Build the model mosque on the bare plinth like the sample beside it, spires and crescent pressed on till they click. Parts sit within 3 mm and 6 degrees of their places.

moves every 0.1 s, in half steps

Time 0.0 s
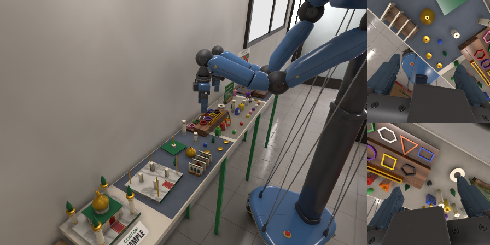C530 R552640604500600500495500600094e623606576 L522621494500600500495500600094e597582474

hold
R500492500501502503500 L503492490501502503500
R500482500501504507500 L507482479501502507500
R501468498500508516500 L515482456502504517500
R502458497501514523500 L524490433501508526500
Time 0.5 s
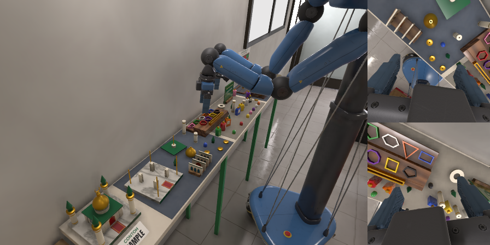C530 R552635604491600501499499600094e625607576 L524618487491600501498499600094e601587471

R507456492503516527500 L528496422502510533500
R511458488504516530500 L528496422501510535500
R520466484502518529500 L528498426499510534500
R529476482502520529500 L527498428497510535500
R535484478501520526500 L531496424495510534500
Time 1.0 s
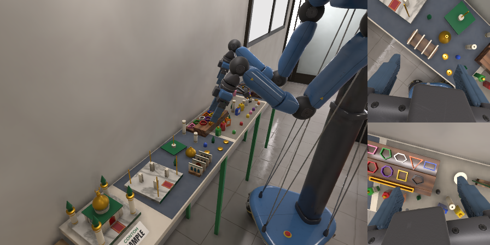C530 R557626600465593508517499598094e639612571 L532617466459591503508500600094e622604459

R541492475502522522500 L539496419494510531500
R544496474504520518500 L545496415493512526500
R540498477503516515500 L551498412492512518500
R531498481503512511500 L554500411494512510500
R520500488503508506500 L557500415495512502500
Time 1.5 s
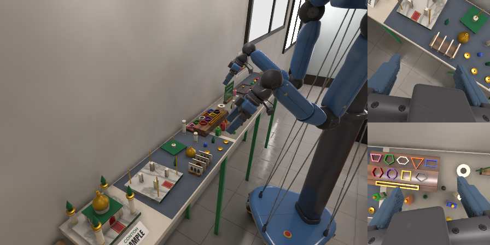C530 R567625593454587516533500594094e658615563 L546616442443582505519508598094e643612452

R510500494501504503500 L560502417496512495500
L563504421500512491500
L564504421504512489500
L564506423506512490500
L554518436506508490500
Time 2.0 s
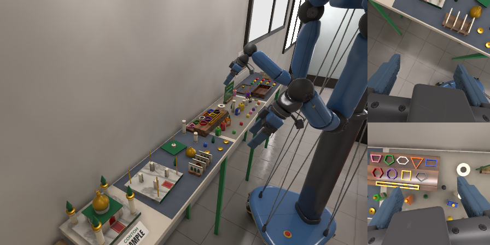C530 R568625593453587517534500594094e661615562 L563618420450586513531504595094e649613447

R501500498 L541532454506506494500
L525534472505504496500
L510528490503502499500
L503518499500502500500
L500508500
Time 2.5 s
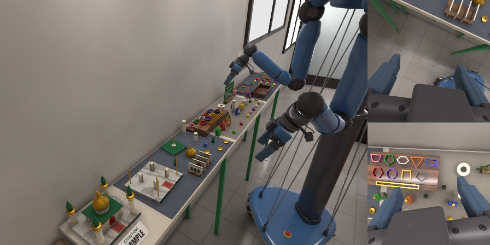C530 R568625593453587517534500594094e661615562 L568625415453586517534500594094e652613446

hold
hold
hold
R500504500 L502504501
R500518500e503518499 L501518503e500518500
R502534501e503536499 L499534502e498536499
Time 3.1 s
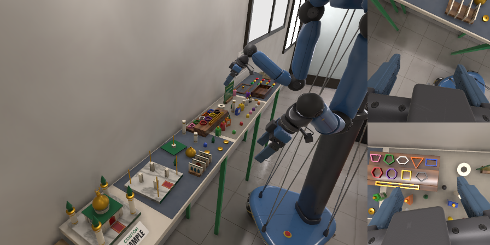C530 R568627593453587517534500594094e661616562 L568627415453587517534500594094e652615446

R500546500e503544499 L500546500e500544500
R497550501e505542498 L498550499e502542501
R500546500e505540498 L500546500e502540501
R502538501e503540499 L502538501e500540500
R500536500e500540500 L503536499e498540499
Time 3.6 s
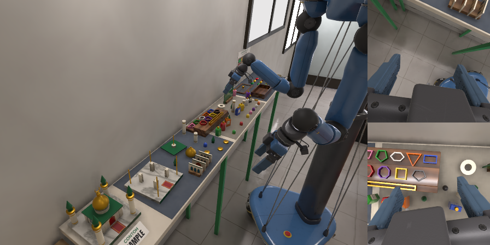C530 R568640593453587517534500594094e662627561 L567640415453587517534500594094e653626447

R500534500e499540502 L500534500e497540498
R500524500e495538502 L500524500e494538494
L500510500
hold
hold
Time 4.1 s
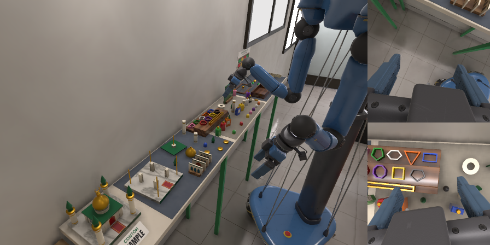C530 R568645593453587517534500594094e661634562 L567645415453587517534500594094e652633446

hold
hold
B500500499
B501498491
B502496479
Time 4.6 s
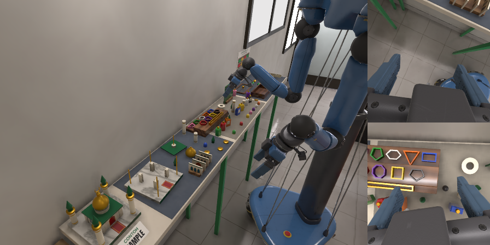C530 R569645594454587518535500594094e661634562 L567645417453587517535500594094e651633447

B503494466
B503492455
B504490445
B504488437
B505487431
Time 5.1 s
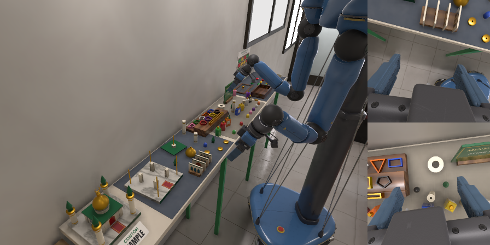C530 R584645618458587526551500586094e669634570 L549645444457587526551500586094e638633458

B505487427
B505487425
B505487426
B505487430
B504488436
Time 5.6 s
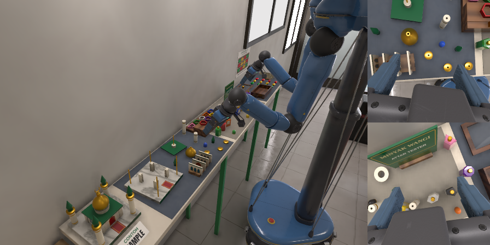C530 R615645648466587536573500568094e684634578 L534645491466587536573500568094e623633479

B504490443
B503492452
B503494463
B502495475
B501498488
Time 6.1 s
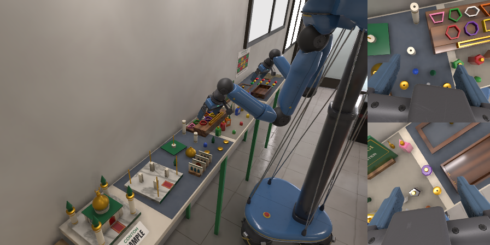C530 R637645661472587541583500556094e693634581 L531645519472587541583501555094e617633494

hold
hold
hold
hold
hold
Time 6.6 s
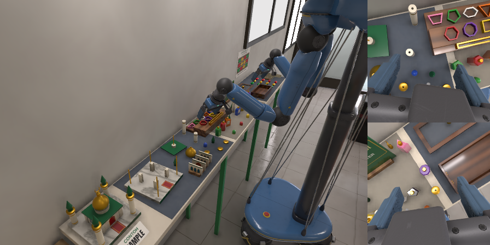C530 R638645662473587542584500555094e693634581 L531645520472587542584500555094e617633494

R507512499498502499460 L497482505500504500460
R514528496497504498460 L487468511500508500460
R514554496491510495460 L459470528500514500460
R509578496488514493460 L434482544500520500500
R505590496486514492466 L420492554500524500460
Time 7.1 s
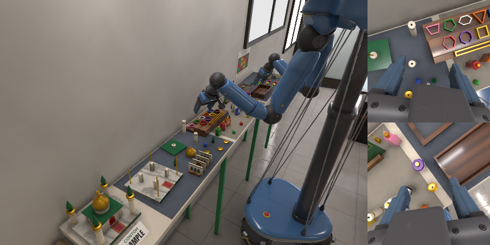C530 R641656661479590538587500549063e695634578 L523639526477587544589500545069e604630496

R502588497488514493500 L417498559500526500465
R503572499490512494500 L417498559500526500500
R504556497491508495500 L422504553499522502500
R503536499495506497500 L445532538501516503500
R501522498 L467560523502510501500
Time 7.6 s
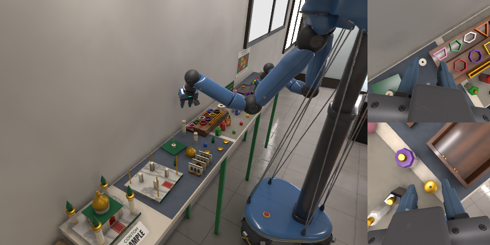C530 R641675661487594531592499540043e695634579 L502642541487587548597500525034e583620501

R501508498 L485566510
L497560501
L502546497499500502500
L501528498
R500500500 L500512500
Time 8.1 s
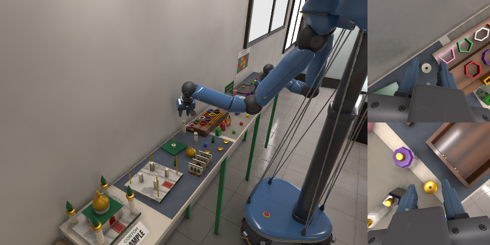C530 R642676660487594531592500540043e695634578 L500656542488587549597500523034e584621501

hold
hold
hold
hold
L501512498
L501526498
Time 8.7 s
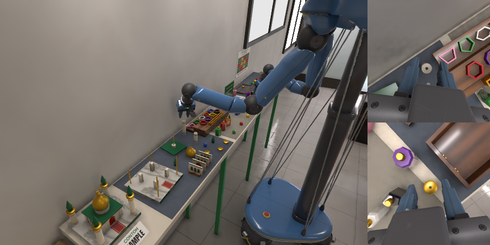C530 R641676660487594531592500540043e695634578 L500659542488587549597501523034e585621501

L501542498
L501552498501498498500
L501548498
L500538500
L500526500
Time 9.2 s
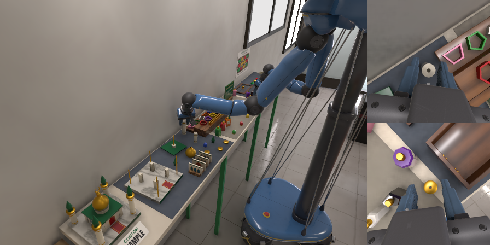C530 R641676660487594531592499540043e695634578 L500671542489587549597499523034e586622501

L500514500
L500506500
hold
hold
L500498500500500500466
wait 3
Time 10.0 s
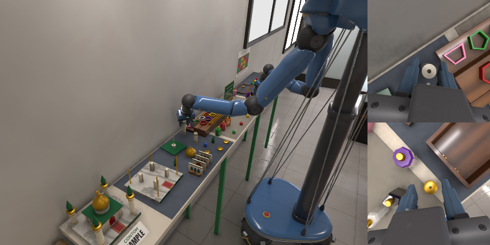C530 R641676660487594531592499540043e695634578 L500672542489587549597500523034e586622501

hold
hold
L500496500
L501478498
L500454496500496500500
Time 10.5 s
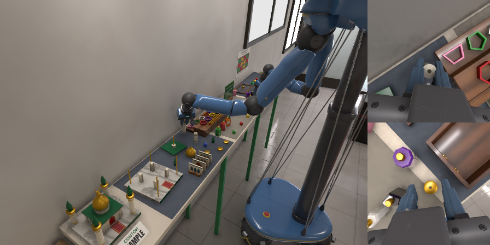C530 R641676661487594531592499540043e695634578 L500668542488587549597500524019e586622501

L498426487500490500500
L497406477500486500500
L496402459500484500500
L493412439500482500500
L492428420500480500500
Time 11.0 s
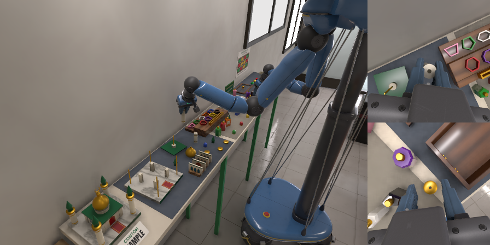C530 R641676661487594531592500540043e695634578 L499644530480587546592500538019e585622498

L490444407500478500500
L490462398500478500500
L490476391500478500500
L491486389500478500500
L491492389500478500500
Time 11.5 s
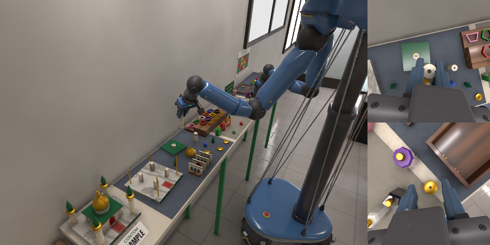C530 R641676660487594531592500540043e695634578 L496636501471586541582500557019e584621488

L489498388498478499500
L489500388498478499500
L489498388499478502500
L491500389499478502500
L492500390500480500500
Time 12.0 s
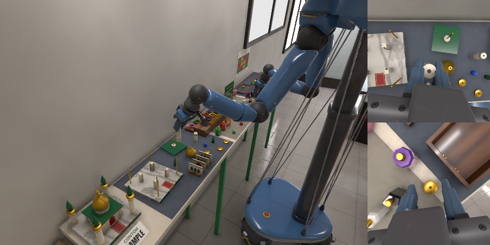C530 R641676660487594531592500540043e695634578 L493636470463586534569500573019e583619477

L492498395500482500500
L492498408498486499500
L494500425498488499500
L497500448
L499500469499496502500
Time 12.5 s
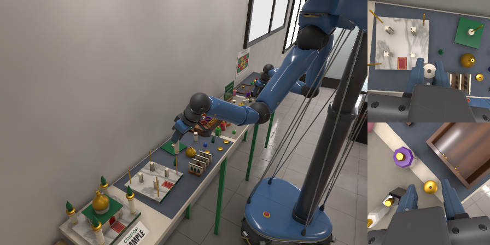C530 R641676660487594531592499540043e695634578 L491636450460587530561500579019e581614467

L499498486
hold
hold
hold
R501512498494500503500 L499508502501498498500
R504524497489502508500 L499516502
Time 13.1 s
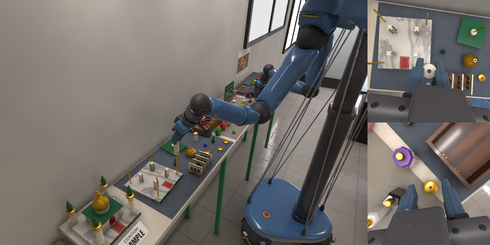C530 R641676660487594530592500540043e695634579 L491637449460587530560501580019e581614467

R503536499491502509500 L499516502
R501542498493500508500 L500510500
R501534498 L499506502
R501522498 L499506502
R500510500 L500508500
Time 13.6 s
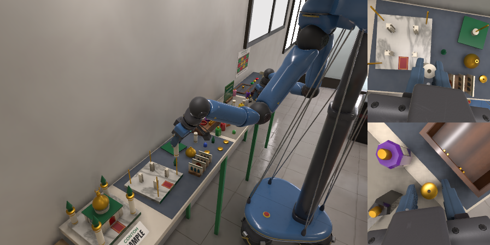C530 R642686660481595524592508539043e695634578 L491640449460587530559500580019e581614467

L501508498
hold
L502500501
hold
hold
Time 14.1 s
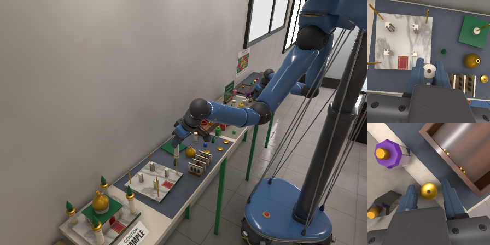C530 R642686660482595524592508539043e695634578 L491641449460587530559500580019e582615467

L500516500
L500536500
L499554502
L500566500
L500572500
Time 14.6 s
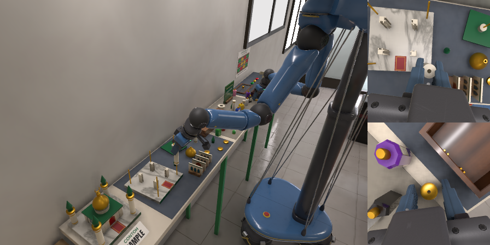C530 R642686660482595524592508539043e695634578 L491653449460587530560500580019e583616468

L500570500
L502558501
L500542500
L500526500
L500512500
